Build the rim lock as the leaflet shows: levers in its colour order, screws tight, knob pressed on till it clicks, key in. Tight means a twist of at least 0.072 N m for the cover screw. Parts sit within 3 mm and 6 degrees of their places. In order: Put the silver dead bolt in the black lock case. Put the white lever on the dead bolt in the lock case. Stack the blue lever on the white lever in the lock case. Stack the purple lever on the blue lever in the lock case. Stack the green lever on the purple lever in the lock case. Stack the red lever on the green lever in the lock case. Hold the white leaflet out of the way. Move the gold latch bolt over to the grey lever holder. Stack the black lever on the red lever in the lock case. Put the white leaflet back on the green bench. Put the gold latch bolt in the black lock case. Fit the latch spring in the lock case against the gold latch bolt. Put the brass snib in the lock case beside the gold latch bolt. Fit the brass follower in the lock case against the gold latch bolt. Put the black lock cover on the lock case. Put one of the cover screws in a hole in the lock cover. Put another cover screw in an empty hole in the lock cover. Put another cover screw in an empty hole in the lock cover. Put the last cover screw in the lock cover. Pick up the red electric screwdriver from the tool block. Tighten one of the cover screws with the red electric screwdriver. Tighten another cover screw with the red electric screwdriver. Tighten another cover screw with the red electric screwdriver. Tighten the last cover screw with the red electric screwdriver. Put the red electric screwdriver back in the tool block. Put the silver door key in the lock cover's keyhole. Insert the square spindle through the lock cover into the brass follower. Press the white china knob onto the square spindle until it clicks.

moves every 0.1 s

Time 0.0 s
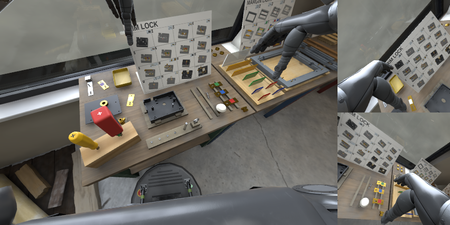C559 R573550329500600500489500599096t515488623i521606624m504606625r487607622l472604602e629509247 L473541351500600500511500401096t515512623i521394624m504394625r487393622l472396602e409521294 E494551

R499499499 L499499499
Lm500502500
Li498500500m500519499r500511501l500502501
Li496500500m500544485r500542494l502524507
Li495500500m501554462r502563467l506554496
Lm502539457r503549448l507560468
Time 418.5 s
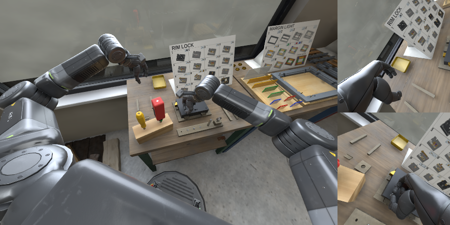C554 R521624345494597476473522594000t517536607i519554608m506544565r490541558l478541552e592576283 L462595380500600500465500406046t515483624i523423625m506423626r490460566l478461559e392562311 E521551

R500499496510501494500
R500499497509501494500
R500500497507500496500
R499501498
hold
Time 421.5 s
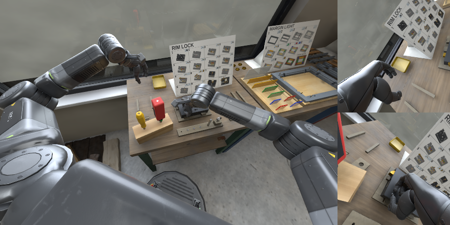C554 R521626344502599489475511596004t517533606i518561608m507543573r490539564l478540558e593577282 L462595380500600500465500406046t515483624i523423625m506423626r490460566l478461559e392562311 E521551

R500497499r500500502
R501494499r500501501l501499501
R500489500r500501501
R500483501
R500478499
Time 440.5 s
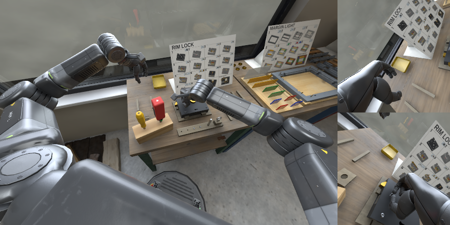C554 R520623358499600501476499597000t518536606i519555608m507544567r490541560l478540554e589576284 L462594380500600500465500406046t515483624i523423625m506423626r490460566l478461559e392562311 E521551

R501495499
R500495499
hold
R500498499
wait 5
R501499499
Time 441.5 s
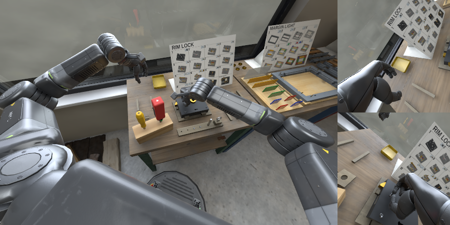C554 R520622358499600501476499597000t518536606i519555608m507544567r490541560l478540554e589575284 L462594380500600500465500406046t515483624i523423625m506423626r490460566l478461559e392562311 E521551

R502500499
R502501499
R501501499
R500501499
R500501499
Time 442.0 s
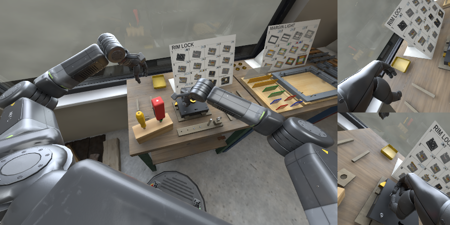C554 R520623358499600501476499597000t518536606i519555608m507544567r490541560l478540554e589576284 L462594380500600500465500406046t515483624i523423625m506423626r490460566l478461559e392562311 E521551

hold
hold
R501499499
hold
hold
hold
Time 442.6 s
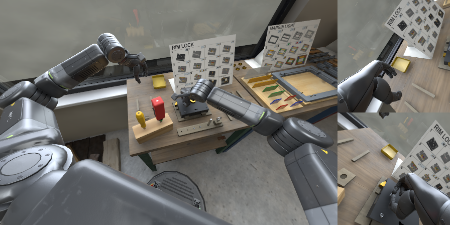C554 R520623358499600501476499597000t518536606i519555608m507544567r490541560l478540554e589576284 L462594380500600500465500406046t515483624i523423625m506423626r490460566l478461559e392562311 E521551

hold
hold
R500498499
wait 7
R500500499
hold
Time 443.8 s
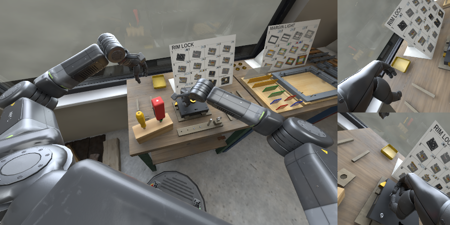C554 R520623358499600501476499597000t518536606i519555608m507544567r490541560l478540554e589576284 L462594380500600500465500406046t515483624i523423625m506423626r490460566l478461559e392562311 E521551

R501500499
R501500499
hold
hold
hold
hold
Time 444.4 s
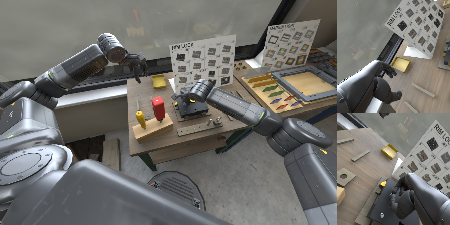C554 R520624358499600501476499597000t518536606i519555608m507544567r490541560l478540554e589576284 L462594380500600500465500406046t515483624i523423625m506423626r490460566l478461559e392562311 E521551

hold
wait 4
R500500499
hold
hold
R501501498
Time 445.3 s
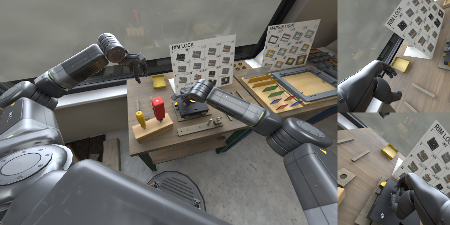C554 R520624358499600501476499597000t518536606i519555608m507544567r490541560l478540554e589576284 L462594380500600500465500406046t515483624i523423625m506423626r490460566l478461559e392562311 E521551

hold
R501500499
R501500499
hold
R501500499
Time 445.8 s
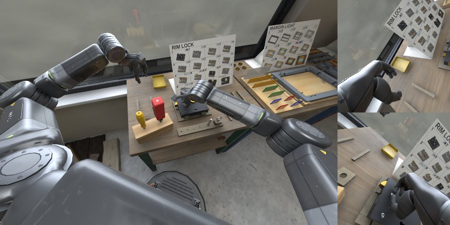C554 R520625358499600501476499597000t518536606i519555608m507544567r490541560l478540554e589577284 L462594380500600500465500406046t515483624i523423625m506423626r490460566l478461559e392562311 E521551

R501501499
hold
R500498499m500500501
R500498498
hold
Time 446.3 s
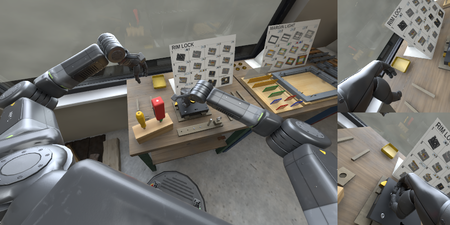C554 R520625358499600501476499597000t518538605i519554608m507544568r490541560l478540554e589577284 L462594380500600500465500406046t515483624i523423625m506423626r490460566l478461559e392562311 E521551

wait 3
Rr500500501
Rt500499501i500499499m500499501r500500502l501500501
Rt500497501i500503499m499500502r500499503l501499502
Rt500495501i500506499m499501504r500499505l501498503
Ri499506500r500499503
Rm500500502r500500502l500500502
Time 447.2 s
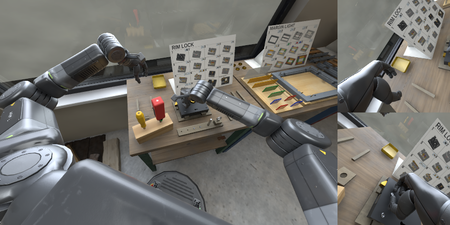C554 R520625358499600501476499597004t518534606i518560607m506545572r490540565l479538558e589577284 L462594380500600500465500406046t515483624i523423625m506423626r490460566l478461559e392562311 E521551

Rm500500502r500500501
hold
Rm500499501l500501501
Rm500499501
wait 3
R501496499
R501492499
R501485499
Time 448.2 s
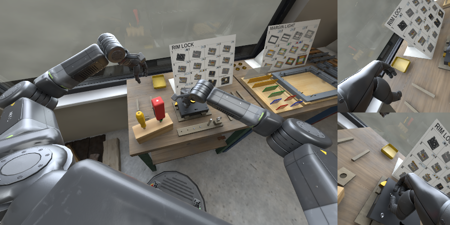C554 R520624358499600501476499597004t518533606i518561608m506544574r490540566l478539559e589577284 L462594380500600500465500406046t515483624i523423625m506423626r490460566l478461559e392562311 E521551

R501480498
R502477495
R503478489
R507484481500500499500
R510493471
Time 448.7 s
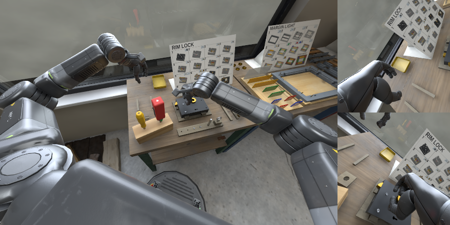C554 R521614354499600501476498597004t518533606i518561608m506544574r490540566l478539559e593573284 L462594380500600500465500406046t515483624i523423625m506423626r490460566l478461559e392562311 E521551

R513502461
R516509454e527506479
R517512452500500499500
R516513454
R513515461
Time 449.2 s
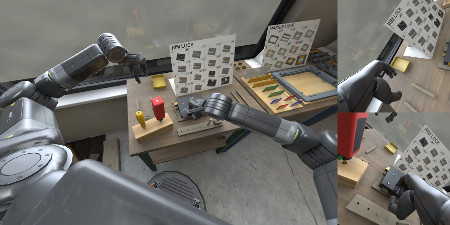C554 R529618332500600502476498597004t518533606i518561608m506544574r490540566l478539559e606577272 L462594380500600500465500406046t515483624i523423625m506423626r490460566l478461559e392562311 E521551

R510516470
R506516480499500499500
R503514489
R502510495
R501506498
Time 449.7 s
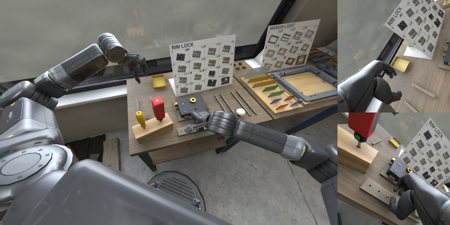C554 R532626323501600501476499597004t518533606i518561608m506544574r490540566l478539559e610581266 L462594380500600500465500406046t515483624i523423625m506423626r490460566l478461559e392562311 E521551

R501503499
hold
hold
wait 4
R500500499t500497500i500502500
R500501499500500501500
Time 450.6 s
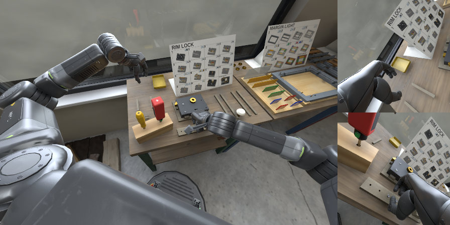C554 R532627323501600501476499597006t518531606i518562608m506544574r490540566l478539559e610582266 L462594380500600500465500406046t515483624i523423625m506423626r490460566l478461559e392562311 E521551

R500503499
R501504499499500501500
R500505499
R500505499
R500505499
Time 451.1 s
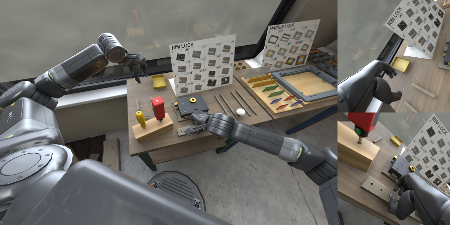C554 R532630323500600500476500597008t518530606i518563608m506544574r490540566l478539559e610583265 L462594380500600500465500406046t515483624i523423625m506423626r490460566l478461559e392562311 E521551

R501505499
R501505499
R501505499
R501505499
R500505499
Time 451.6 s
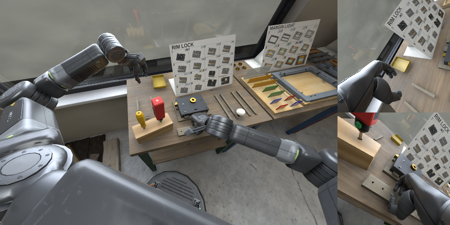C554 R532633323500600500476500597008t518530606i518563608m506544574r490540566l478539559e610585264 L462594380500600500465500406046t515483624i523423625m506423626r490460566l478461559e392562311 E521551

R500504499
R500504499
R501504499e501499500
R501504498
R501499498
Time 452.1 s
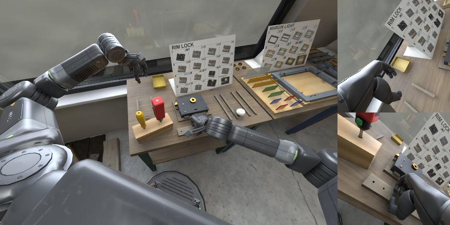C554 R532635323500600501476499597008t518530606i518563607m506544574r490540566l478539559e610585264 L462594380500600500465500406046t515483624i523423625m506423626r490460566l478461559e392562311 E521551

Ri499501501
R501499499i499501501
hold
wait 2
Rt500505500i501496500
hold
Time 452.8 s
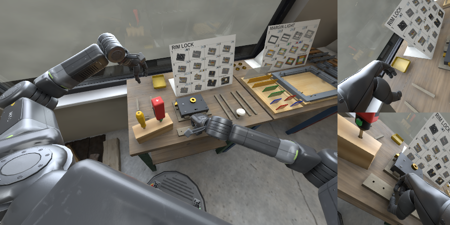C554 R532634323500600500476500597005t518532606i518561608m506543574r490540566l478539559e610585264 L462594380500600500465500406046t515483624i523423625m506423626r490460566l478461559e392562311 E521551

Ri501495500
Rt500502500i500495500
hold
Rt500502500i500496500
Rt500502500i501496500
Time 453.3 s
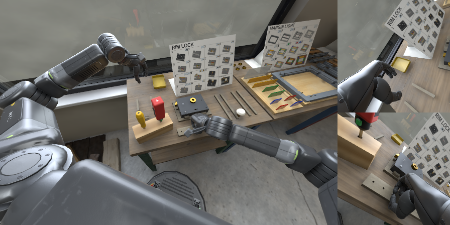C554 R532634323500600500476500597000t518536606i519556608m506543574r490540566l478539559e610585264 L462594380500600500465500406046t515483624i523423625m506423626r490460566l478461559e392562311 E521551

Rt499500500i500501500
Rt500500499i500498499m500500499
Rt500502498i500497498m500500497r500500497l500500497
Rl501500497
Ri501496498m500500497r500500497
Rm500500497r500500497l501501498
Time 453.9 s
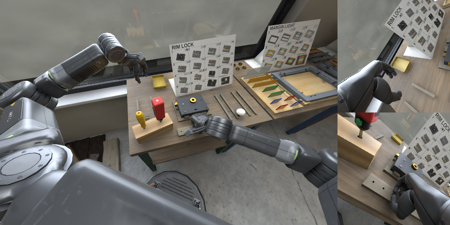C554 R532634323500600500476500597000t517536605i519556607m506544571r490540563l479539557e610585264 L462594380500600500465500406046t515483624i523423625m506423626r490460566l478461559e392562311 E521551

Rm500500497l500500498
Rm500500497r500500497l500500498
Rm500500497l500500498
Rm500500497r500501498l500501498
R500499499m500501498
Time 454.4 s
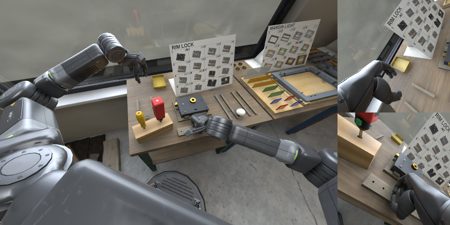C554 R532634323500600500476500597000t518536605i519556607m506544566r490540559l479540553e610585264 L462594380500600500465500406046t515483624i523423625m506423626r490460566l478461559e392562311 E521551

R500497499
R500495499m500501499r500501499l500501499
R501492499
R501489499
R501488499
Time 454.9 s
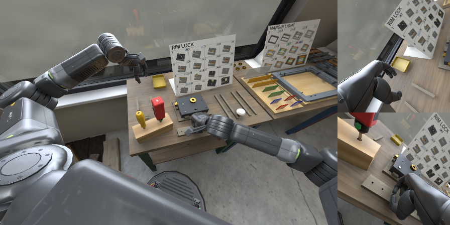C554 R532632323500600500476500597000t517536606i519555607m506545564r490541558l478542552e610584265 L462594380500600500465500406046t515483624i523423625m506423626r490460566l478461559e392562311 E521551

R500488499
R500489499t501503499r499501499
R500491499
R500493499
hold
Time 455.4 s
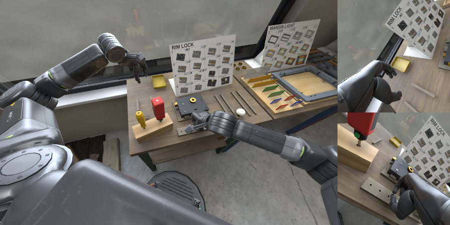C554 R532627323500600500476500597000t518536606i519555607m506545564r490542557l478542552e610582266 L462594380500600500465500406046t515483624i523423625m506423626r490460566l478461559e392562311 E521551

hold
hold
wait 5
R502493502
R503486506
R506476513499500500500
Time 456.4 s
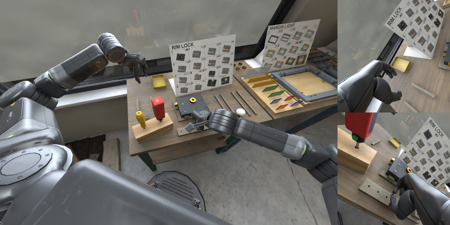C554 R532625324500600500476500597000t518536606i519555607m506545564r490542557l478542552e610580266 L462594380500600500465500406046t515483624i523423625m506423626r490460566l478461559e392562311 E521551

R508468520498500500500
R511466529497499500500
R513468536497499500500
R515478542497500500500
R518488548497500500500
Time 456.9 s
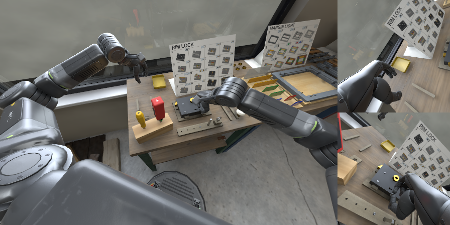C554 R538610341500600495475505597000t518536606i519555607m506545564r490542557l478542552e608570273 L462594380500600500465500406046t515483624i523423625m506423626r490460566l478461559e392562311 E521551

R519501549496500500500
R518510548496500500500
R516518541497500499500
R513521532499500499500e481502513
R508520519500500500500
